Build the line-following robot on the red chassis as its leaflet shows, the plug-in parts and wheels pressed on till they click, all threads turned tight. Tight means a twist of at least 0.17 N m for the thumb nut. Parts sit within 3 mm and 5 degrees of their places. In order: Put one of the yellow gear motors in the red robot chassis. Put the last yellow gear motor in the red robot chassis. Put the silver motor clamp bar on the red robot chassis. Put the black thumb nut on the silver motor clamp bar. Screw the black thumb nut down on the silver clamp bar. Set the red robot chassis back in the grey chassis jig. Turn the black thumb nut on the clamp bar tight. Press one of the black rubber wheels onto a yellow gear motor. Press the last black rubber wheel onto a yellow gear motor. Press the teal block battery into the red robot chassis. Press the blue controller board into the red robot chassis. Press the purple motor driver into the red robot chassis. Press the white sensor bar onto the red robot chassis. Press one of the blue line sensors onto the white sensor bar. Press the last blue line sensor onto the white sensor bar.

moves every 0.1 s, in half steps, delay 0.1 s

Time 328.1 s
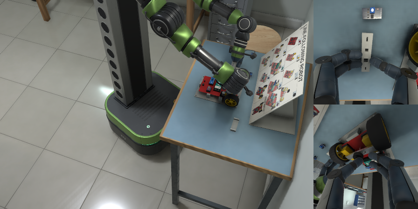C553 R569796492485590542424516438012t500485646i512514647m488515646e500706499 L582814534500600500453500412014t500516629i512485630m488486631e528742608

hold
L497484501499504497500
L497470501499508493500
Rt500500499 L494464499499520484500
L488466496499532472500
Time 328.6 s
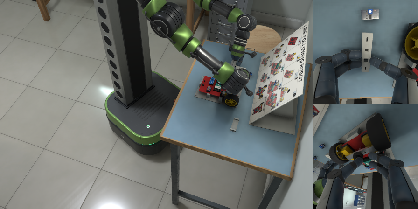C553 R569796492485590542424516438012t500485646i512514647m488515646e500706499 L582810534502600499451500413014t500516629i512485630m488486631e527742608

L480470494497546462500
L478472491497552458500
Rt500500501 L473476491497558458500
L472478488497558458500
L472482488497560458500
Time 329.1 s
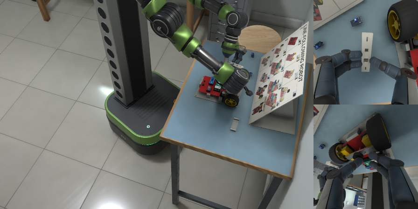C553 R569796492485590541424516438013t500485645i512514647m488515646e500706500 L579805532528596493426516434014t500516629i512485630m488486631e521743613

L472484488497560458500
L472484488497562458500
L472486488499562459500
L472488488498562461500
L474490489500562462500
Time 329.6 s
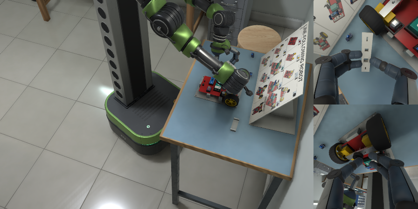C553 R569796492485590541424516438012t500485645i512514647m488515646e500706499 L574801529548584474414541470014t500516629i512485630m488486631e515743620

L474492489501564462500
L474490489501564462500
L474492489500564464500
L476492490502564465500
L477492488502564465500
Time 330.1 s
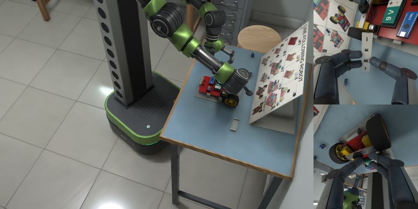C553 R569796492485590541424516438013t500485645i512514647m488515646e501706499 L569799526552570451423563509014t500516629i512485630m488486631e512743626

R495500504 L477492488505566464500
Rt500501501 L477492488505566464500
L477494488507566465500
L479494489508566468500
L479494489509562469500
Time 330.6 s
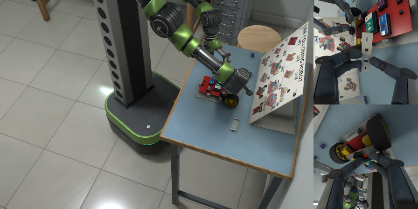C553 R569795492485590541424516438012t500485646i512514647m488515646e500706500 L564798522540561431454578542014t500516629i512485630m488486631e510743630

L486496493507544479500
hold
Rt500499499 L496498498500508496500
hold
hold
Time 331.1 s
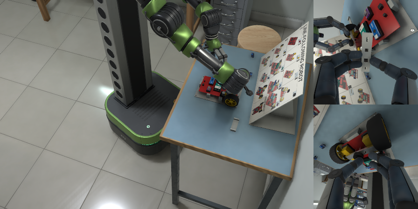C553 R569796492485590541424516438012t500485646i512514647m488515646e500706500 L562797521529559425475581554014t500516629i512485630m488486631e510742630

hold
L493498496504522488500
L486496493507542479500
L481494488510558471500
L480494487511564470500
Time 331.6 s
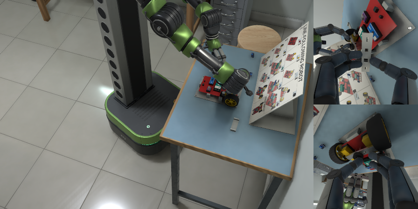C553 R569796492485590541424516438012t500485645i512514647m488515646e500706500 L561797520522559422489581558014t500516629i512485630m488486631e510743630

Rt500500501 L478494486514566469500
L478496486514566469500
L479496485516564468500
L479496485516564468500
L477496484518564469500t500496499i500504498
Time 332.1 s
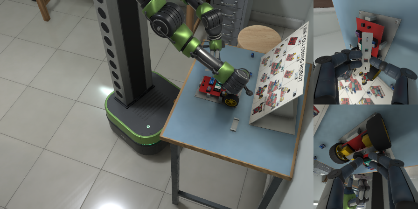C553 R569796492485590541424516438012t500485646i512514647m488515646e500706500 L556796517499565424535572560014t500516629i512485630m488486631e512743627

L477496484518564469500
Rt500499500 L478494482520564470500
L477496484521564468500
L476496481521564468500
L475498483523564469500
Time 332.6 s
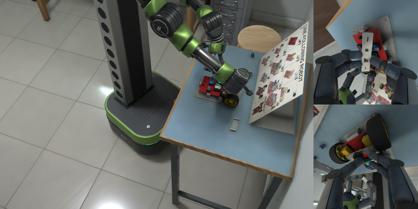C553 R569796492485590541424516438012t500485645i512514647m488515646e500706500 L551796513482577439574552543014t500517630i512485630m488486631e515743621

L474498480523562469500
Rt500499501 L473500482525562468500
L474502480525560468500
L473504482526560466500
L473504482526560466500
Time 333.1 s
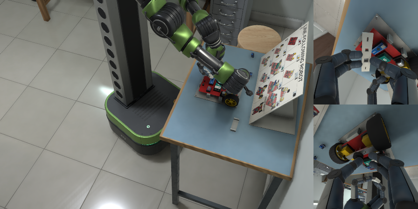C553 R569796492485590541424516438012t500485646i512514647m488515646e500706500 L546796509479590463596527511014t500517630i512485630m488486631e517743612

L472506481528560467500
L473512482529558465500
L475516483529556465500
L480520487527550469500
L485522490523540473500
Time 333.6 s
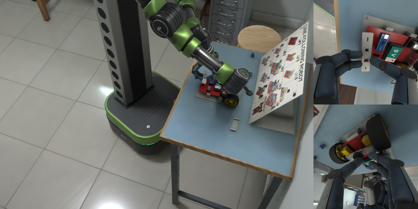C553 R569796492485590541424516438012t500485646i512514647m488515646e500706500 L541799506492599490596505473014t500517630i512485630m488486631e518742603

L491528495515526483500t500495497i500502499
L496532500507514490500
L497526501
hold
hold
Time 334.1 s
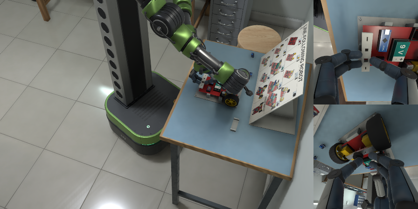C553 R569796492485590542424516438012t500485646i512514647m488515646e500706500 L540805505501600500591499458014t500516629i512485630m488486631e517741599

Rt500499500
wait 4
L501498503
hold
Rt500500501
Rt500500501
Rt500500501
Rt500500499
hold
L501500503499500497500
